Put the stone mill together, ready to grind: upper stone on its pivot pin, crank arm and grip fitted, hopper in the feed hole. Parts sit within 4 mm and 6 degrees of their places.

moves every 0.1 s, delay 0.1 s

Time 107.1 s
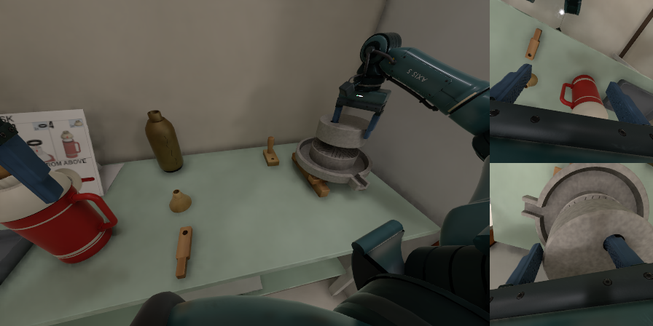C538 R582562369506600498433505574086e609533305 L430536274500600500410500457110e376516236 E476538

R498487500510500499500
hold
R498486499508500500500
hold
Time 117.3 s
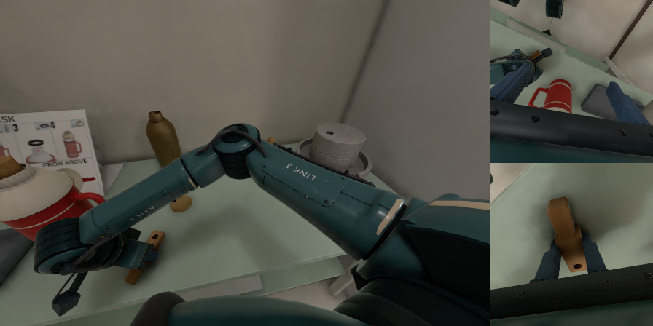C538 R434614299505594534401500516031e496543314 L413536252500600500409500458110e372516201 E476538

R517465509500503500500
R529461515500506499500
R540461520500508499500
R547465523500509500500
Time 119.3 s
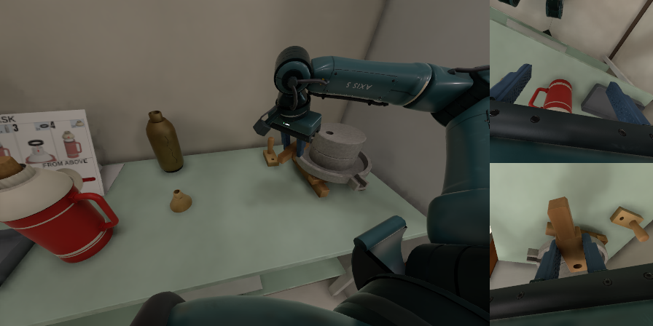C538 R536563348525594524432500573031e594521317 L413537252500600500409500458110e372516201 E476538

R557490529501511499500
R557490529501511499500
R557491529500511499500
R557493529500511499500
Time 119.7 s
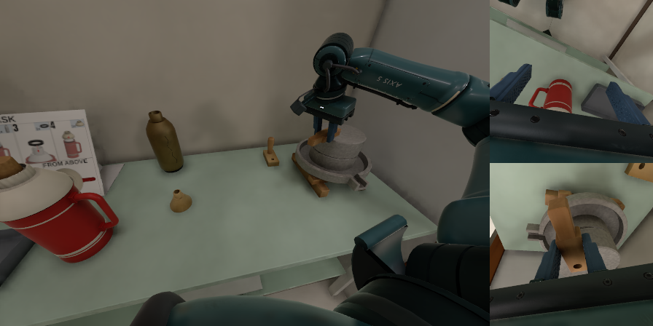C538 R560559361528594519444500583031e605528309 L413536252500600500409500458110e372516201 E476538

R558494529501511499500e507502492
R558495529501510499500
R558496529501510500500
R558499529501511500500
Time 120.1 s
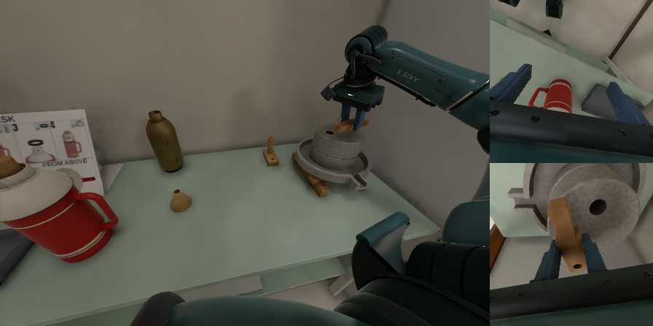C538 R585556373531594514458500591031e608529306 L413536252500600500409500458110e372516201 E476538

R558501529500511499500
R553505528500510499500
R547511525501509499500
R535516518501506498500
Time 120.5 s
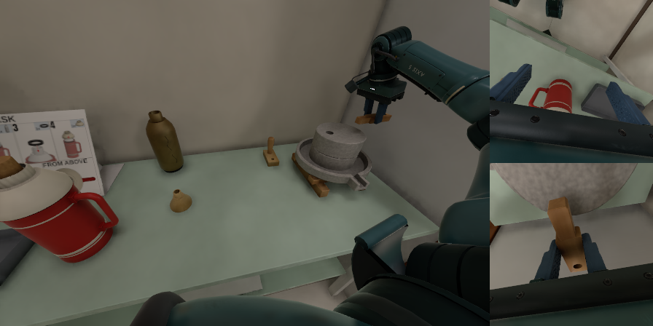C538 R610557384532594508474501596031e605528309 L413536252500600500409500458110e372516201 E476538

R519520510501503498500
R507522504501502499500
R502522501
R500521501
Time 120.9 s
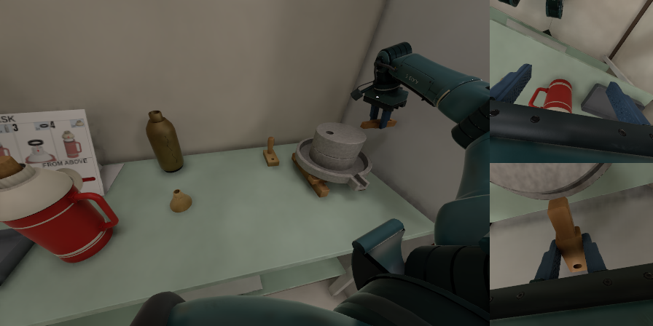C538 R620565389534594507480500598031e603530312 L413536252500600500409500458110e372516201 E476538

R499519501
R500514500
hold
R500501500
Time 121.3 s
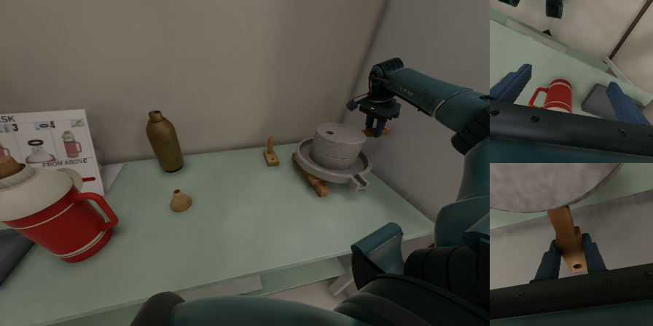C538 R620573389534594507480500598031e604532311 L413536252500600500409500458110e372516201 E476538

hold
hold
R498500498499499501500
R497500497
R495500497
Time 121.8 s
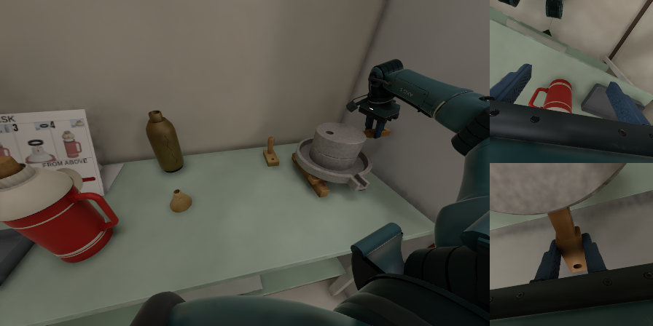C538 R619574389533594507480500598031e605532311 L413536252500600500409500458110e372516201 E476538

R494500498e501496499
R493500499
R492500498499500501500
R493500498
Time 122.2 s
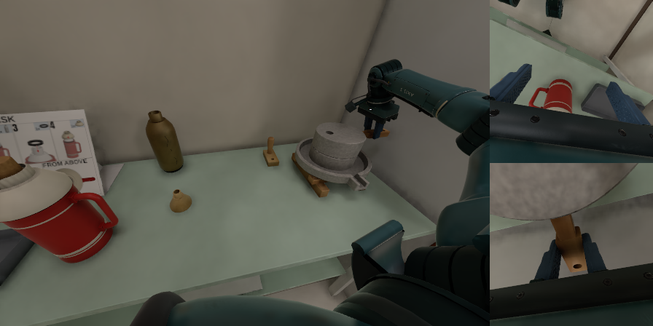C538 R618574388533594507480500598031e605532310 L413536252500600500409500458110e372516201 E476538

hold
hold
R495500499
R490500497
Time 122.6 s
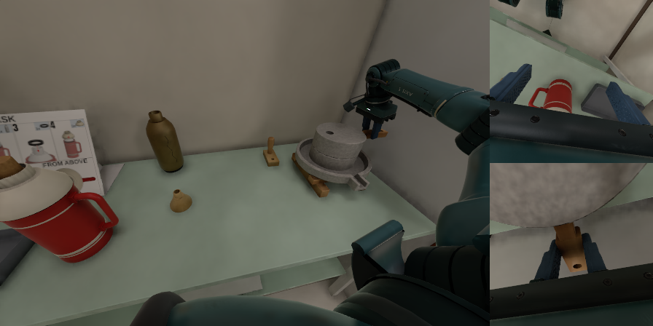C538 R616574388533594506480501598031e605532310 L413536252500600500409500458110e372516201 E476538

R488500497
R488500497
R489500497
R490500497
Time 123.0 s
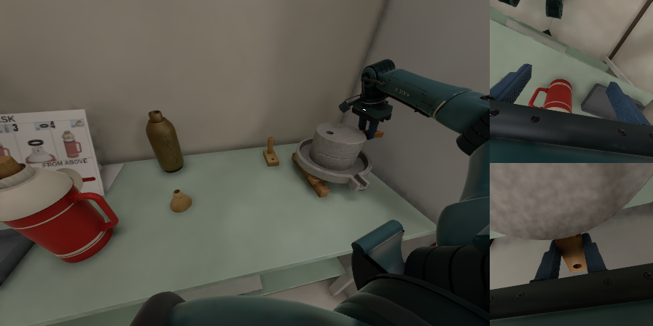C538 R611574387533594506480501598031e605532310 L413536252500600500409500458110e372516201 E476538

R494500498
hold
hold
R495499499500499500525
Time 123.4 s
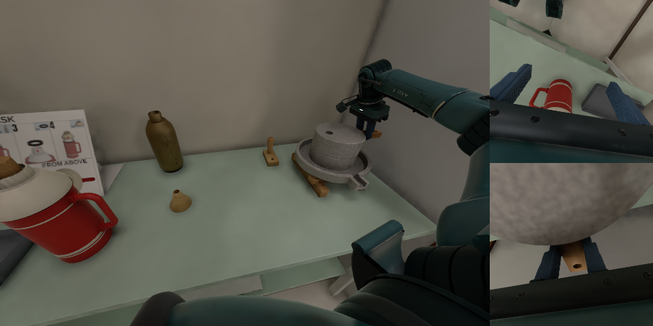C538 R609574387533594506480500598031e605532310 L413536252500600500409500458110e372516201 E476538

hold
R498498500
R501497500
R501491500
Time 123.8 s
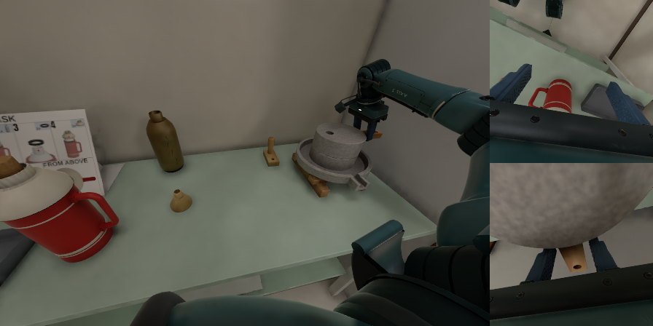C538 R609573386533594507480500598052e606532310 L413536252500600500409500458110e372516201 E476538

R499483500
R494472502500497500500
R487465505500493499500
R469468511501486498500
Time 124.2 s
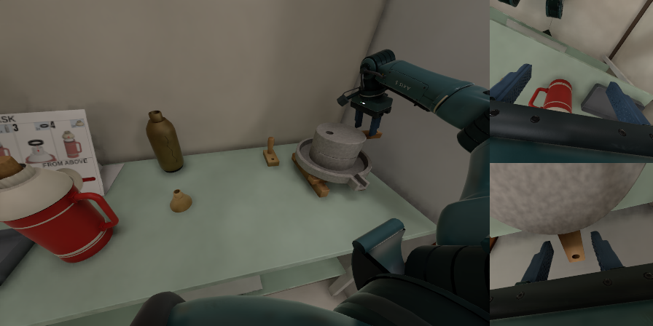C538 R608566387533594507478500598056e604530310 L413536252500600500409500458110e372516201 E476538

R451475517502479496500
R440487520502474495500
R436499521502472496500
R436509522503472496500
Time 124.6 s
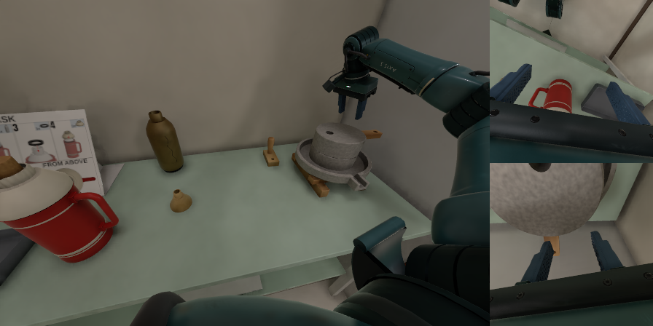C538 R589555393534592519451500587056e598525316 L413536252500600500409500458110e372516201 E476538

R436514522504472497500e481497513
R437519521504472497500e481499512
R438523520504473498500e480503513
R440529519504474499500e480507513
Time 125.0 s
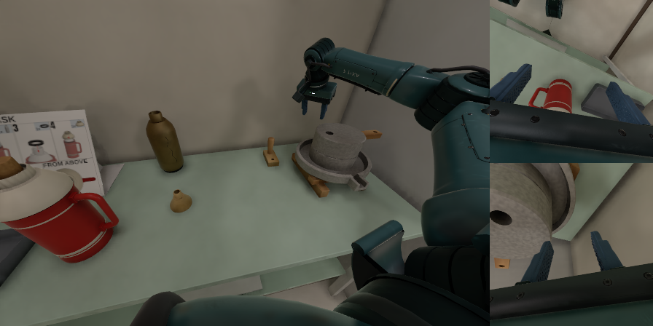C538 R560561403528589537419501559056e588524322 L413537252500600500409500458110e372516201 E476538

R442532518505475499500
R451535516504478500500
R461535513503483500500
R476530508503490500500
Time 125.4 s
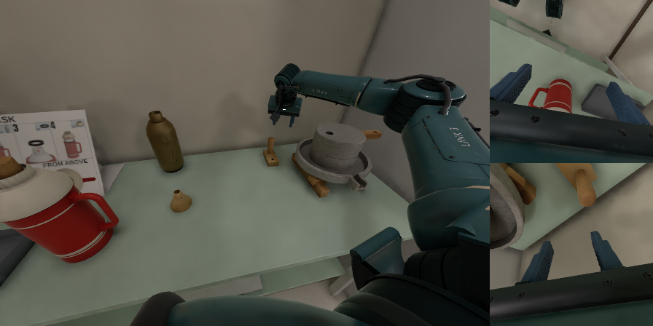C538 R536574410514586549403501525056e579528328 L413537252500600500409500458110e372516201 E476538

R489523504502495501500
R497512502
hold
R500500500500500500500
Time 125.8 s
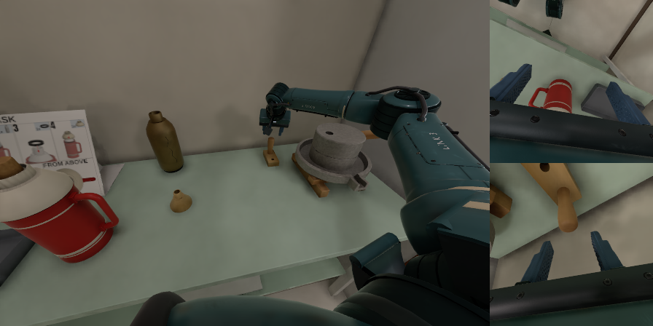C538 R529584413508585552401500515056e576532329 L413537252500600500409500458110e372516201 E476538

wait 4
R501500500
hold
hold
hold
R500507500
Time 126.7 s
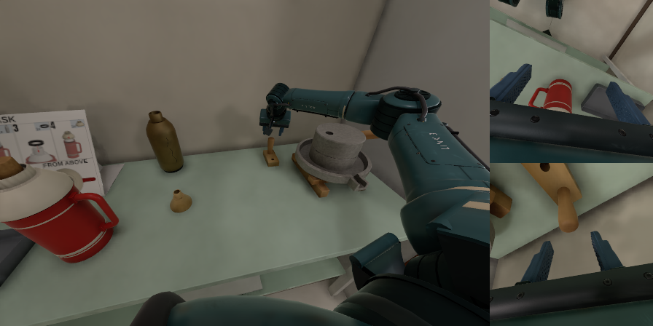C538 R529584413508585552401500515056e576532329 L413537252500600500409500458110e372516201 E476538

R500514500
R500520500
R500521500
R501519500
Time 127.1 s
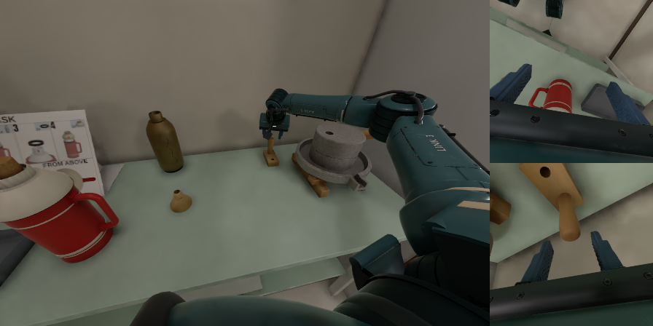C538 R529589413508585552401500515056e576534330 L413537252500600500409500458110e372516201 E476538

R500514500
R500508500
hold
hold
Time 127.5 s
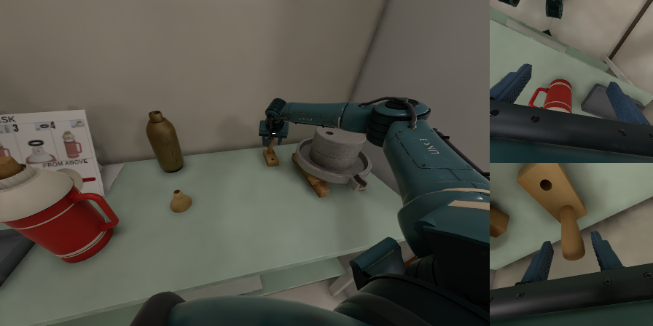C538 R529596413508585552401500515056e576536330 L413537252500600500409500458110e372516201 E476538

hold
R500499500500500500460
R500500500500500500460
R500500500500500500460
R500500500500500500460
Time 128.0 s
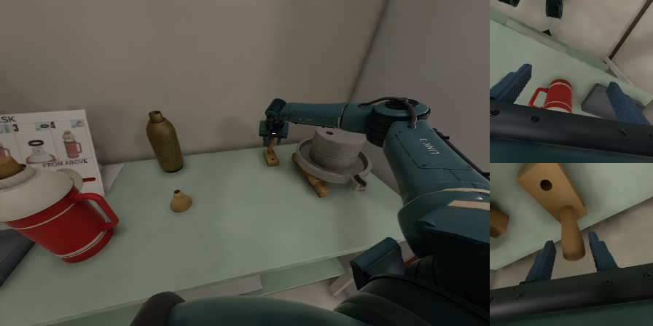C538 R529596413508585552401500515048e576536330 L413537252500600500409500458110e372516201 E476538

R500500500500500500465
hold
hold
hold
R500495500
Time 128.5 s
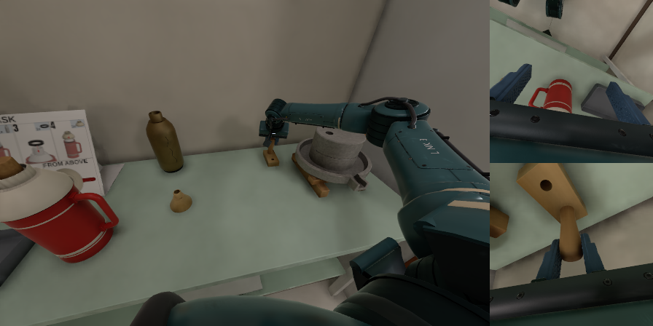C538 R529596413508585553401500515028e576536330 L413537252500600500409500458110e372516201 E476538

R500486500
R500475500
R502466499
R508457498500502500500
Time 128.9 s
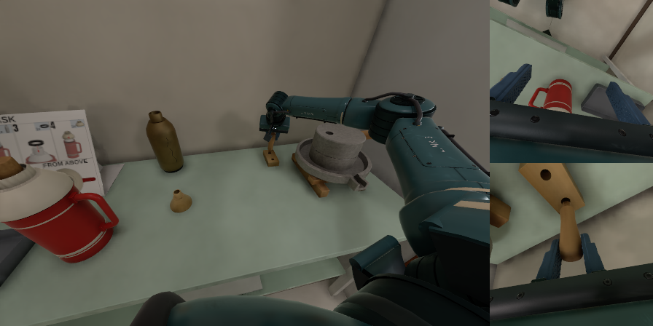C538 R529588413508585553401500515028e576534330 L413537252500600500409500458110e372516201 E476538

R517449496500504499500
R527446494500506499500e513478490
R536448492500507500500
R545453490499509500500
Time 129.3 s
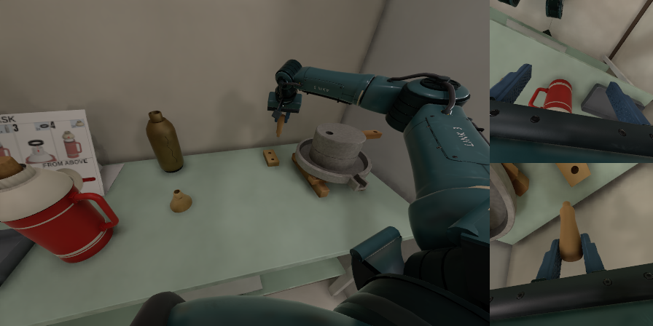C538 R538566411512585552402500522028e581526327 L413537252500600500409500458110e372516201 E476538

R550458489500511500500
R554463488500512500500
R557468487500512499500
R560473486500513499500
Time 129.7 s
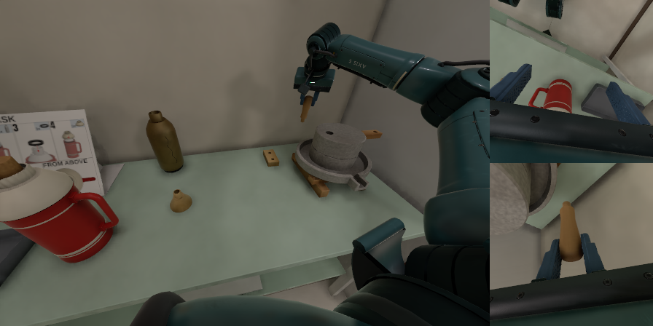C538 R561548405520585549407500538028e591522320 L413536252500600500409500458110e372516201 E476538

R561478486500514500500
R563481485500514500500
R563486485500514499500
R564492485500514499500
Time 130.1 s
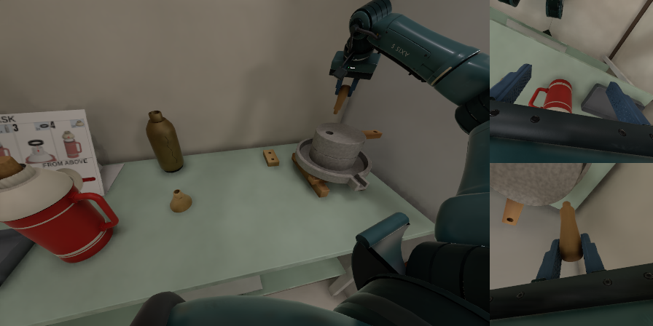C538 R588539399529585544417499556028e600522313 L413536252500600500409500458110e372516201 E476538

R565498485500514499500
R560507485500513500500
R550517487500511500500
R535522492500508499500
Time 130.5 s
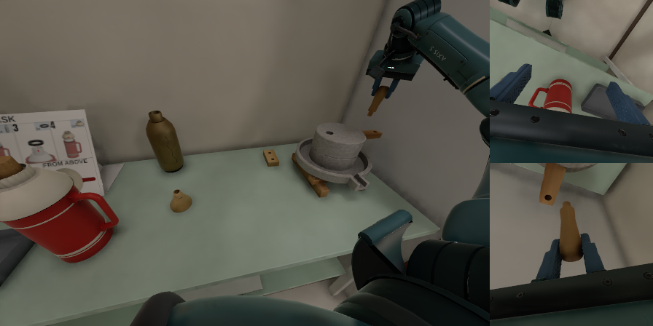C538 R614540392537585537430500571028e607526306 L413536252500600500409500458110e372516201 E476538

R519522496500505499500
R507516498
hold
hold
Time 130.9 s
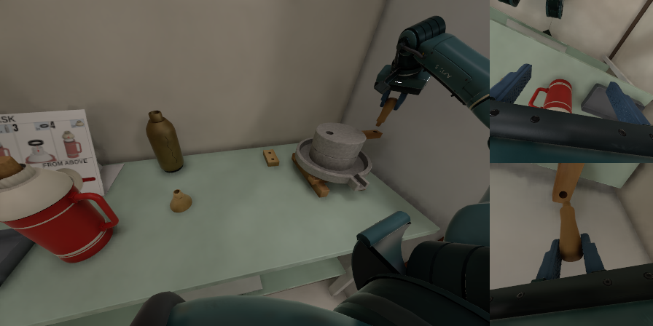C538 R622548390540585535434500575028e611531303 L413536252500600500409500458110e372516201 E476538

R499500500
hold
R500504500
R501510500498500500500
R501513500
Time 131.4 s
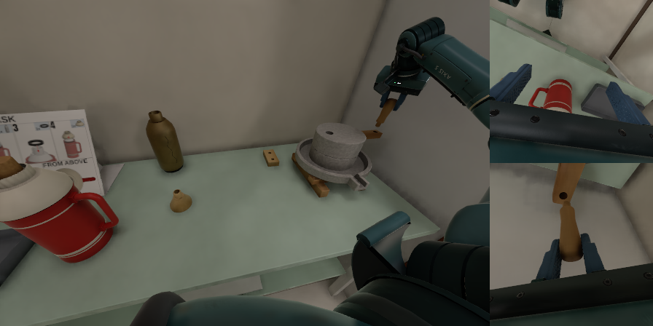C538 R622548390540585535434500575028e611532303 L413536252500600500409500458110e372516201 E476538

R500511500
R500509499
R500508499
R500506500
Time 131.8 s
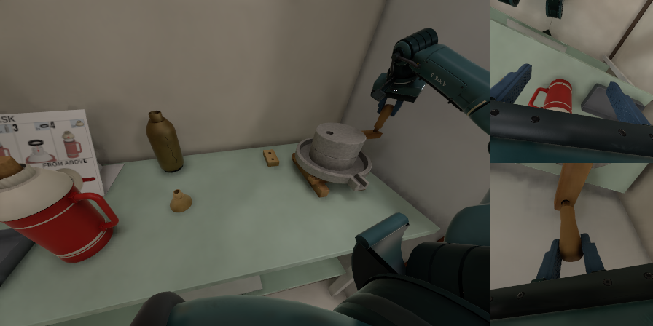C538 R622553390540585534434502575028e612533302 L413536252500600500409500458110e372516201 E476538

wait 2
R500500500
hold
R500502500
R500504500
